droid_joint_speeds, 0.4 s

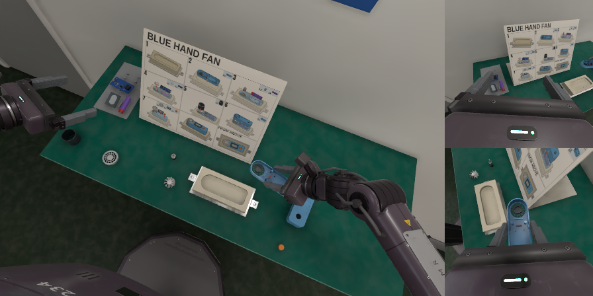R joints 67 68 -88 103 -46 14 -133, 476 -191 107, 15 60 -79, 97 -24 0, 47. L joints -37 33 53 138 -63 -6 -119, 417 329 267, 81 -34 -48, -39 -92 -2, 110. Torso joints 731. Base. Camera 227 -88 776, 38 9 -92, 38 -92 6

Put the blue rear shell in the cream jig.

[-0.08, -0.25, -0.02, 0.34, -0.01, -0.29, 0.08, 0.60, 0.00, 0.00, 0.00, 0.00, 0.00, 0.00, 0.00, 0.00, 0.000, 0.000, 0.000, 0.000]
